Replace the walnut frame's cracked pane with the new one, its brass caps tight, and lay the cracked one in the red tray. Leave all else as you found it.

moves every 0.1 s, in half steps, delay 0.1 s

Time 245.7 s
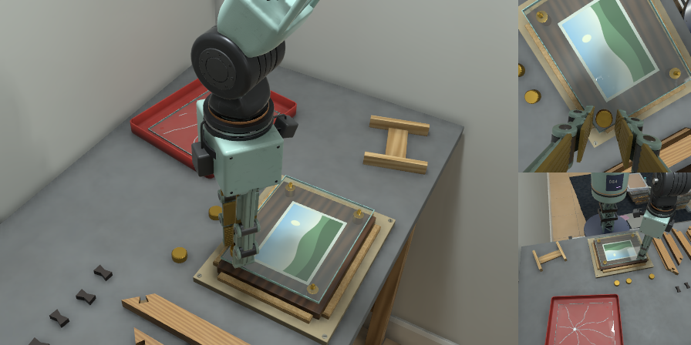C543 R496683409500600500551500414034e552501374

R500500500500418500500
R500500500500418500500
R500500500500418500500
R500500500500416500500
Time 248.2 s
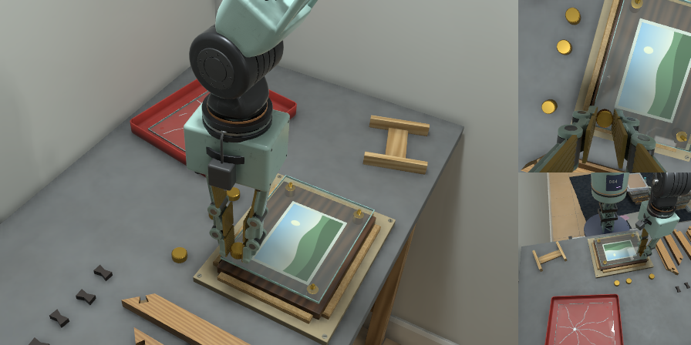C543 R496683409500600500586500449024e552501374

R502500500500582500500
R502500500500582500500
R502500500500584500500
R502500498500584500500
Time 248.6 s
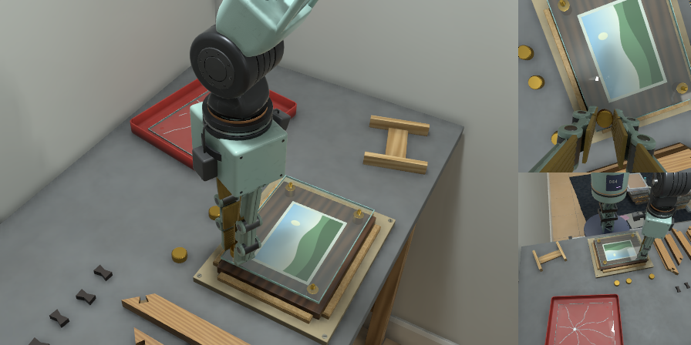C543 R496683409500600500548500412024e552501374

R502500498500582500500
R502500498500582498500
R502500498500584498500
R502500498500584500500
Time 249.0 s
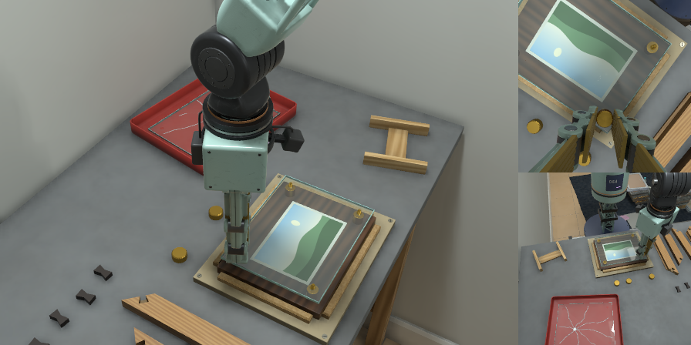C543 R496683409500600500480500402024e552501374

R502500498500582500500
R502500498500582498500
R502500498500582498500
R502500498500582500500
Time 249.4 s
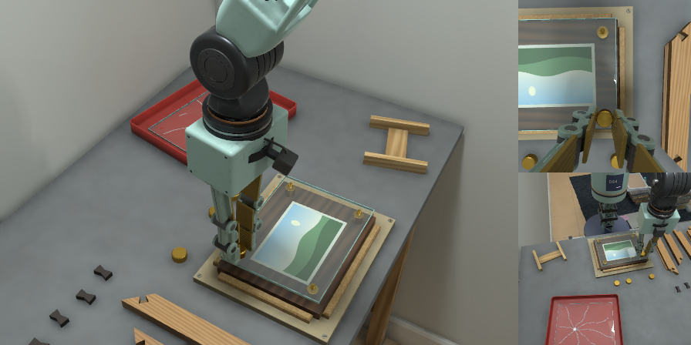C543 R496683409500600500427500432024e552501374

R502500498500582500500
R500500498498584500500
R500500498498584500500
R500500498500582500500
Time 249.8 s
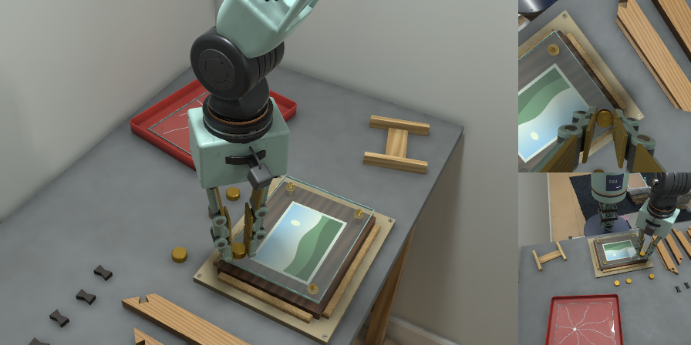C543 R496683409500600500402500480024e552501374

R500500498500582500500
R500500498500582500500
R500500498500584500500
R500500498500584500500
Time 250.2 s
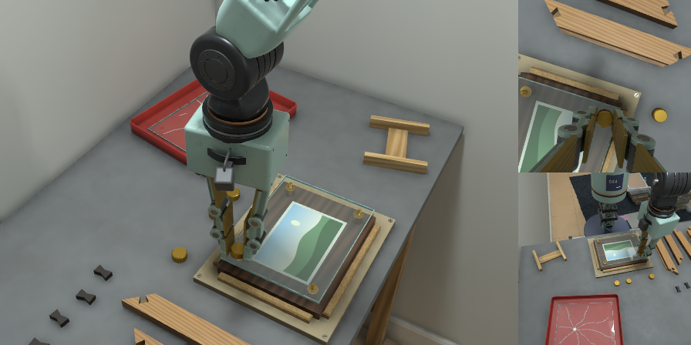C543 R496683409500600500409500540024e552501374

R500500498500582500500
R500500498500582500500
R500500498500582502500
R500500498500582502500
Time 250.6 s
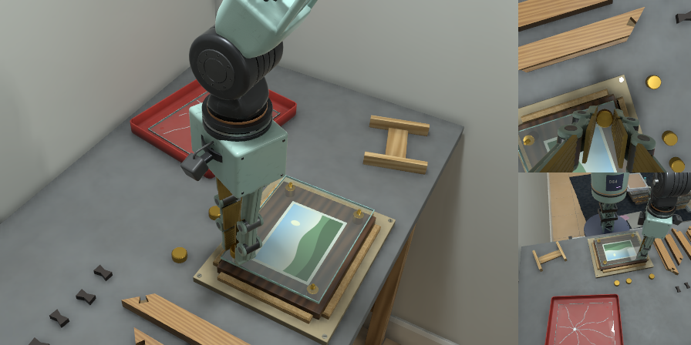C543 R497683409500600500456500590024e552501374

R500500498500578500510
R498500498500548498500
R498500498500518500500
hold
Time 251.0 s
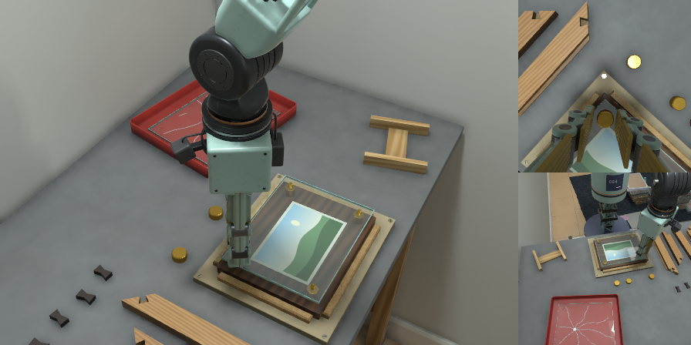C543 R496683409500600500493500600034e552501373

hold
hold
R500500500500464500500
R500500500500430500500
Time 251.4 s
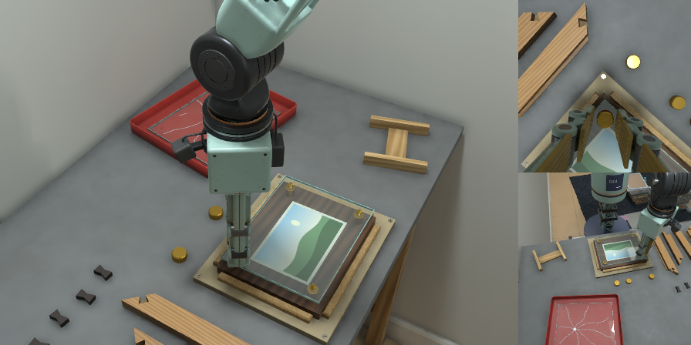C543 R496683409500600500483500599034e552501374

R500500500500416500500
R502500500500416500500
R502500500500416500500
R500500500500418500500
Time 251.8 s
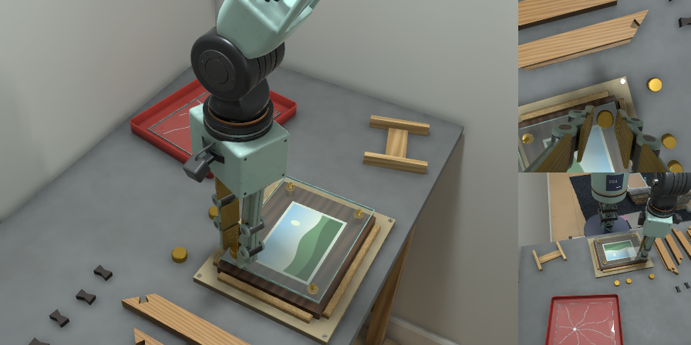C543 R497683409500600500434500575034e552501374

R498498500500418500500
R500500500500418500500
R500500500500418500500
R500500500500416498500
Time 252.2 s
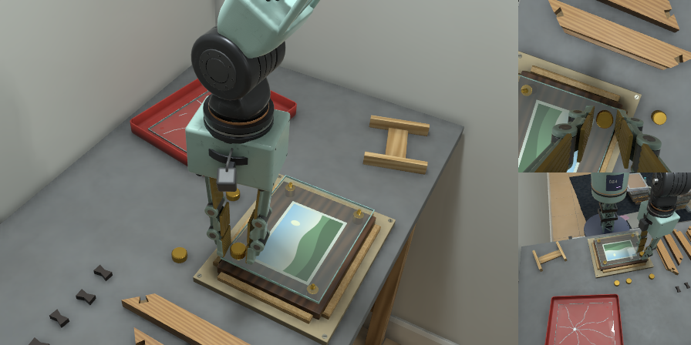C543 R496683409500600500401500515034e552501374

R500500500500416498500
R500500500500418500500
R500500502500418500500
R500500500500418500500
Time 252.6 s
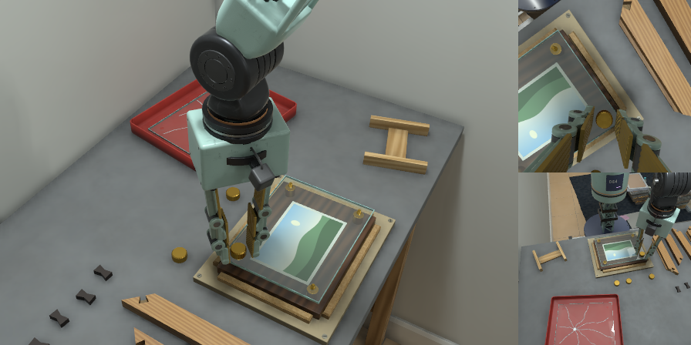C543 R496683409500600500411500455034e552501373

R500500500498418500500
R500500500498418500500
R500500500500418500500
R500500500500418500500
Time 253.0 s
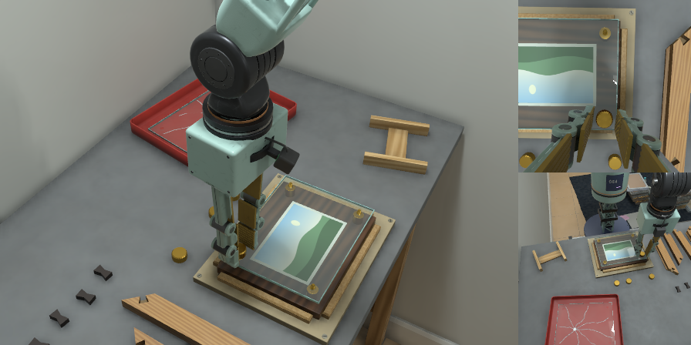C543 R496683409500600500454500411034e552501374

R500500500500416500500
R500500500500416500500
R500500500500418500500
R500500500500418500500
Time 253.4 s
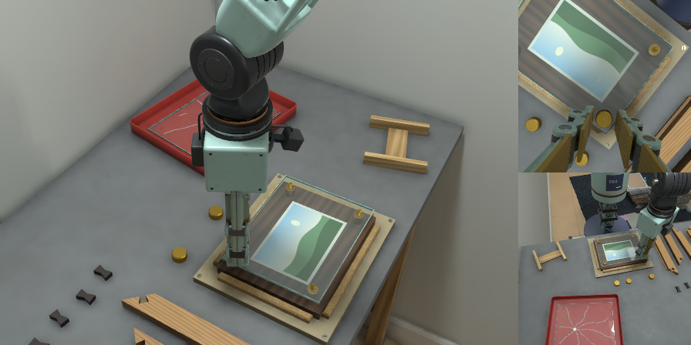C543 R496683409500600500514500401034e552501374

R500500500500418500500
R500500500500418500500
R500500500500416500500
R500500500500416500500
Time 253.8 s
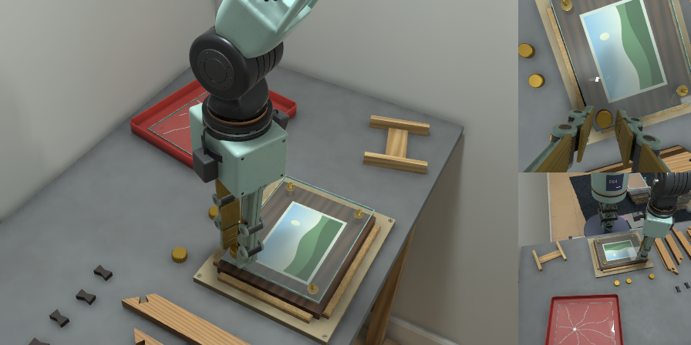C543 R496683409500600500569500428034e552501374

R500500500500418500500
R500500500500418500500
R500500500500418500500
R500500500500418500500
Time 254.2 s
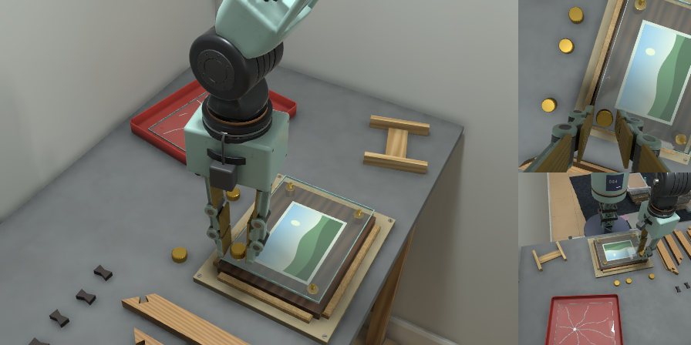C543 R496683409500600500598500482034e552501373

R500500500498418500500
R500500500498418500500
R500500500500416500500
R500500500500422500466
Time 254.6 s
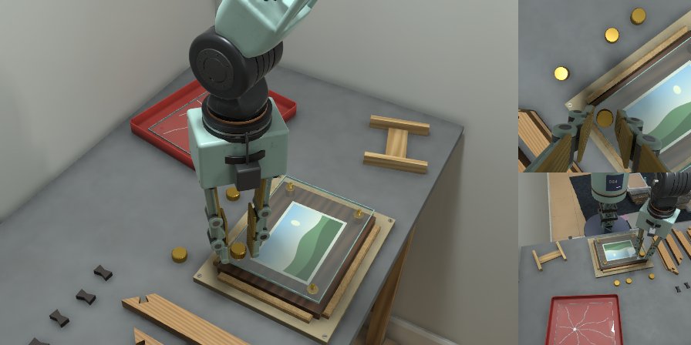C543 R496683409501600500594500535034e552501374

R500500500500452500500
hold
hold
R500500500500500500500
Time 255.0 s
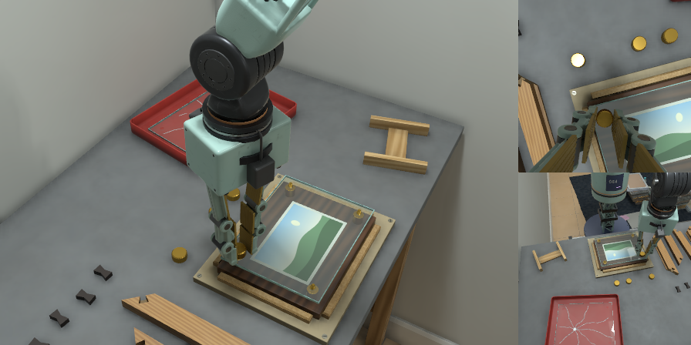C543 R496683409500600500579500561024e552501374

hold
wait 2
R500500500500536500500
R500500500500570500500
R500500500500582500500
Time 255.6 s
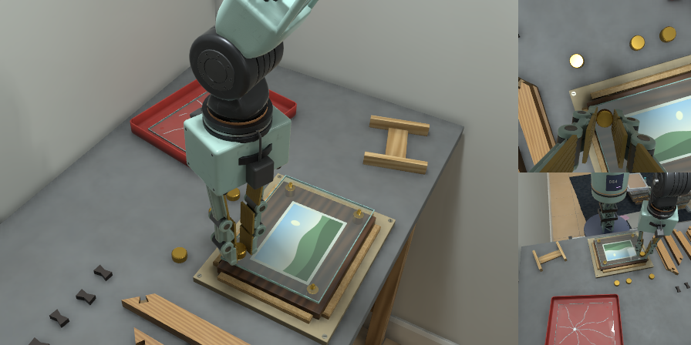C543 R496683409501600500585499553024e552501374

R500500500500582500500
R500500500500584500500
R500500500500584500500
R500500500500582500500
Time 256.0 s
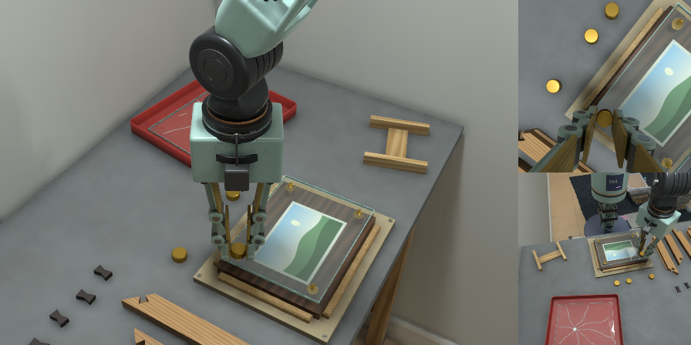C543 R496683409500600500600500494024e552501374

R500500500500582500500
R502498500502582500500
R502498500502582500500
R502498500500582500500
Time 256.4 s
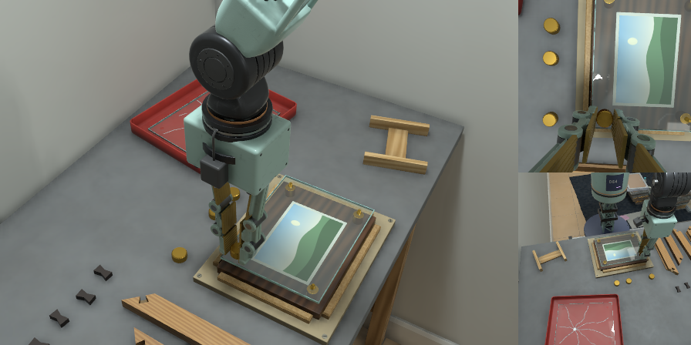C543 R496683409500600500573500431024e552501374

R500500500500584500500
R502498498500584500500
R502498498500582500500
R502498498500582500500
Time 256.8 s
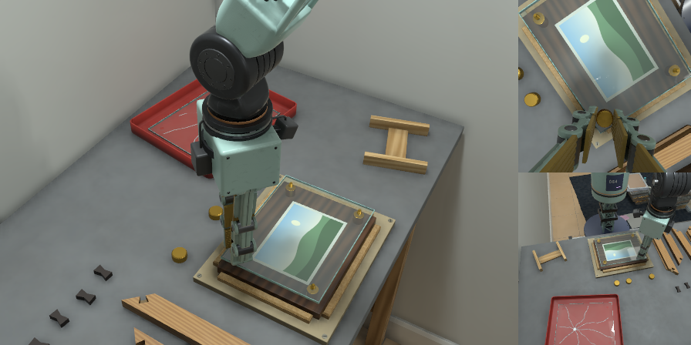C543 R496683409500600500518500402024e552501374

R502498498500582500500
R502498498500582500500
R502498498500584500500
R502498498500584498500
